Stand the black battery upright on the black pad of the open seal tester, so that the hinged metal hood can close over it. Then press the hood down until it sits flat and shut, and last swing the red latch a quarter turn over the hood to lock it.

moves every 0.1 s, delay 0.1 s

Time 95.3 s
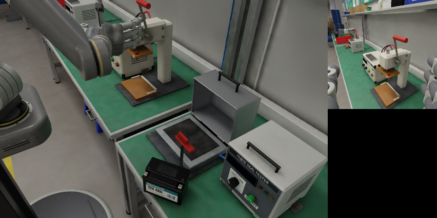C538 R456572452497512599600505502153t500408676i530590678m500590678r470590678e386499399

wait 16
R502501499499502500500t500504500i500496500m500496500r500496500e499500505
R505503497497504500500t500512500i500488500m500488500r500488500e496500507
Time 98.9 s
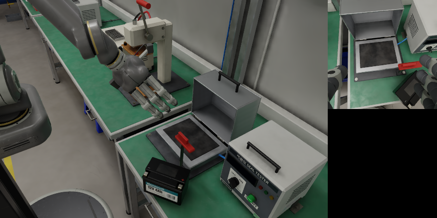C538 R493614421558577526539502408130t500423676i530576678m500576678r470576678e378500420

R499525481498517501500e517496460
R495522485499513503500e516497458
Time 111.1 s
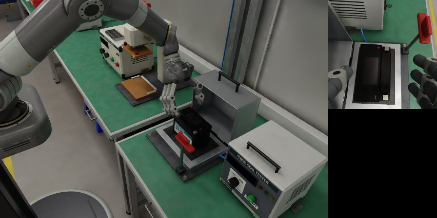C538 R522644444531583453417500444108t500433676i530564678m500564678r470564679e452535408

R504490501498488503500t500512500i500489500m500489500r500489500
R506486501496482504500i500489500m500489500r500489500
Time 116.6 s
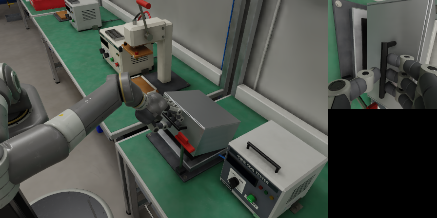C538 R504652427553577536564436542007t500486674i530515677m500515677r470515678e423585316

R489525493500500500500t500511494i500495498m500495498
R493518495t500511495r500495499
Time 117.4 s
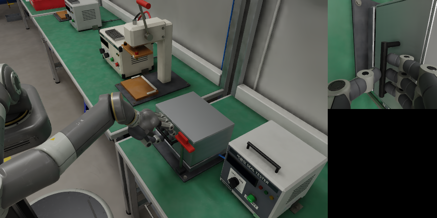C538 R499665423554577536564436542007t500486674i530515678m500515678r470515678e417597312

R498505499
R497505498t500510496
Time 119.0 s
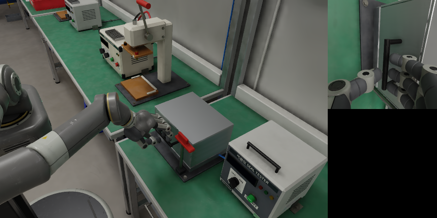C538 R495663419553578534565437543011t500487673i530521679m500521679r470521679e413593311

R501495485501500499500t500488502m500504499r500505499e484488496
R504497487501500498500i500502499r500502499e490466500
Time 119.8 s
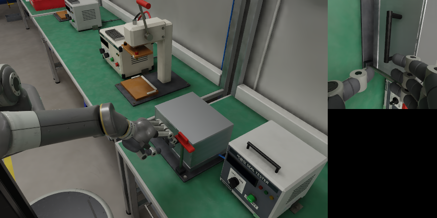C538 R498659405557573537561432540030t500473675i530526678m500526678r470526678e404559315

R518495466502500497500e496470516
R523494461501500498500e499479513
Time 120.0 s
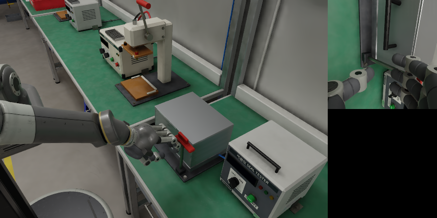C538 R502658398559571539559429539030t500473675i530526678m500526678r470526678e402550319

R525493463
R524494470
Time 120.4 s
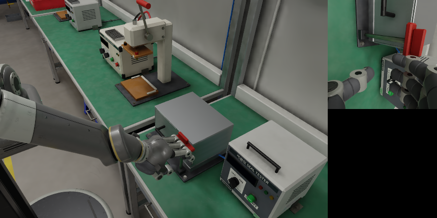C538 R513655383560570539558428538030t500473675i530526678m500526678r470526678e404541325

R505499496
R502499499
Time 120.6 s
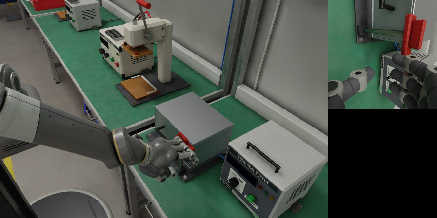C538 R514655381560570539558428538030t500473675i530526678m500526678r470526678e406539327

hold
hold
R502500502
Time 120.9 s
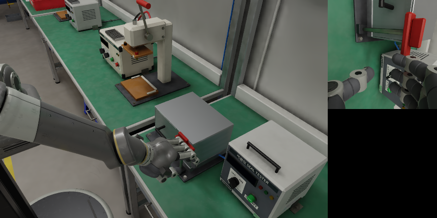C538 R515655381560570539558428538030t500473675i530526678m500526678r470526678e406539327

R506500504500499500500
R511500506
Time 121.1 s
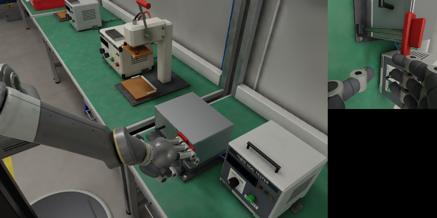C538 R515655381560570539558428538030t500473675i530526678m500526678r470526678e406539327

R514499507
R515499507
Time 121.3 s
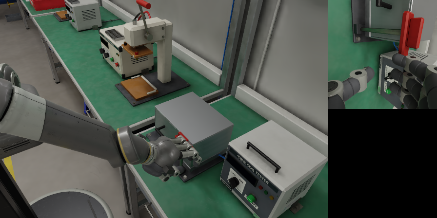C538 R517655383560570540558428539030t500473675i530525678m500526678r470526678e409539328

R516500509i500502501
R516500511i500503502
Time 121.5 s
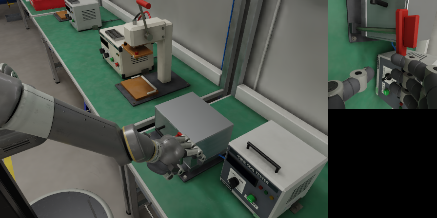C538 R520654384559570540558428539030t500473675i530523677m500526678r470526678e412539330

R513500514i500504502
R510500516
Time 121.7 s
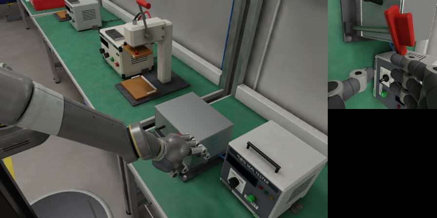C538 R524655386559570540558428539030t500473675i530523677m500526678r470526678e415539331

R508500517i500504501
R505500517i500504501
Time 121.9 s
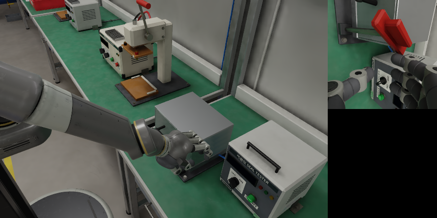C538 R526655390559570540558428539030t500473675i530524678m500526678r470526678e418540333

R501500517i500504501
R498500514i500504501
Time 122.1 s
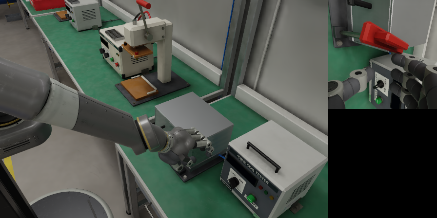C538 R528655393559570540558428539030t500473675i530525678m500526678r470526678e420541334

R497499511i500504501
R495500511
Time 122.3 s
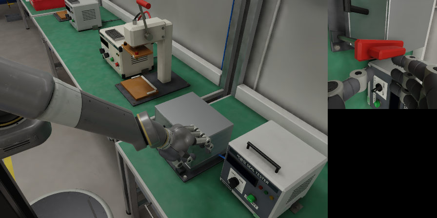C538 R527655396560570539558428539030t500473675i530525678m500526678r470526678e421541333

R494500513
R494500512i500505501
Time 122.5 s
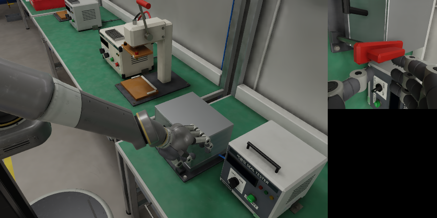C538 R527655396560570539558428538030t500473675i530524678m500526678r470526678e421541333

R494500513501498500500
hold
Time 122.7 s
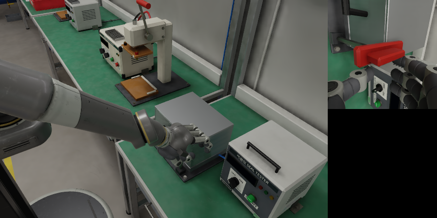C538 R527655397560570538559428538030t500473675i530525678m500526678r470526678e420542333

hold
R496499511t500491500i500514500m500508500r500508500
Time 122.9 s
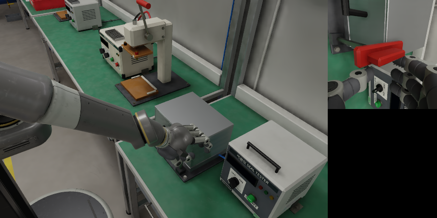C538 R527655397561570539559428537030t500473675i530525678m500526678r470526678e420542332

R498498508t500482501i500525500m500517500r500517500
R500494502t500475500i500531500m500523500r500523500
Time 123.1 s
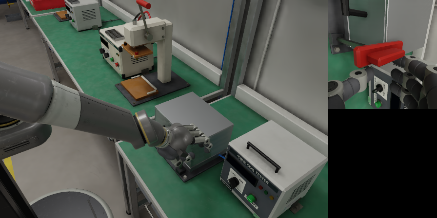C538 R527655397560570539559428537032t500472675i530525678m500527678r470527678e420542332

R502488496t500472500i500546498m500526500r500527500
R501480486t500470500i500539497m500528500r500528500
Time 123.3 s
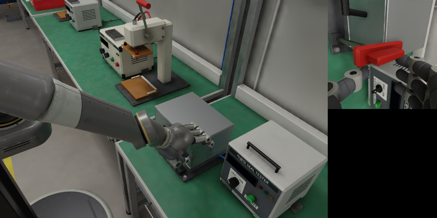C538 R527654398560569540558428538057t500459676i530540678m500540678r470539678e420541333

R499472484t500469500i500526499m500529500r500529500
R495463487t500470500i500519501m500527500r500526500e481463527
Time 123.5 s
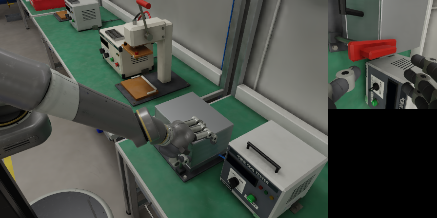C538 R527650395560569540558428538089t500443676i530566677m500556679r470556679e419536336

R492457492t500475500i500511502m500520500r500520500e478459534
R493454496i500506502e478460538
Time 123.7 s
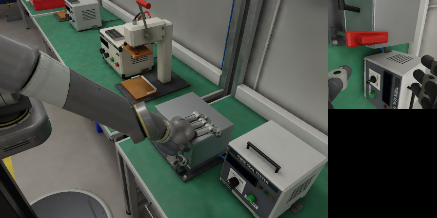C538 R526642392560569540558428538125t500425677i530580677m500574679r470574679e414528342

R495455497t500493501i500505501m500508500r500508500e479466538
R496459498t500495499i500504500m500507499r500506499e481473535
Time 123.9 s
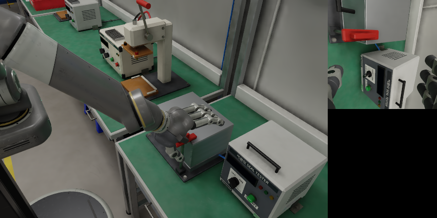C538 R525631391560569540558428538149t500412677i530586678m500584679r470584679e409519350

R497464500m500505499e484479530
R499474500e490486523
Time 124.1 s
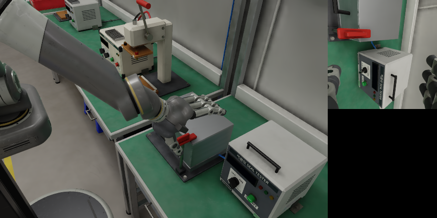C538 R524622390560570540558428539153t500410677i530589678m500589679r470588678e404513358

R500485499e495492515
R500493499r500501500
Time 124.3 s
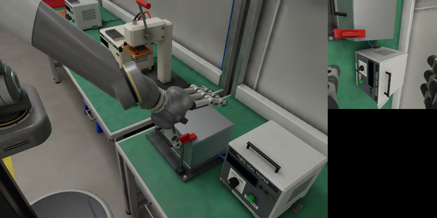C538 R523616390560570540558428539153t500408676i530590678m500590678r470590678e402509364

hold
hold
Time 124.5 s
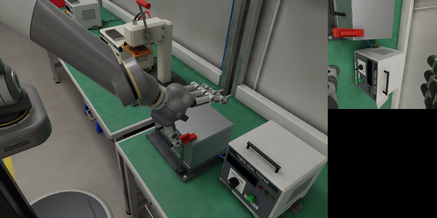C538 R523614390560570540558428539153t500408676i530590678m500591678r470590678e401508366

hold
hold
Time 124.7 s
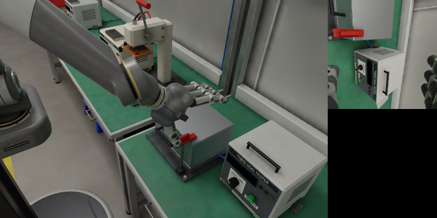C538 R523614390560570540558428539153t500407676i530590678m500591678r470591678e401508366

hold
hold
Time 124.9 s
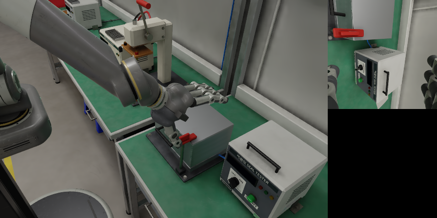C538 R523614390560569540558428539153t500407676i530590678m500591678r470591678e401508366

hold
hold
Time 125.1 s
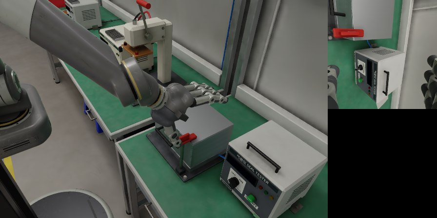C538 R523614390560569540558428539153t500407676i530590678m500591678r470591678e401509366

hold
hold
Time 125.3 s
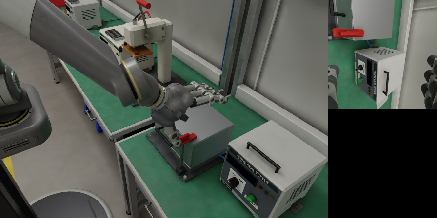C538 R523614390560569540558428539153t500407676i530590678m500591678r470591678e401509366

hold
hold
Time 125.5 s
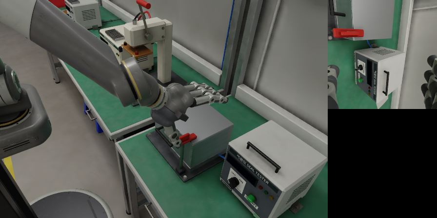C538 R523614390560569540558428539153t500407676i530590678m500591678r470591678e401509366

done
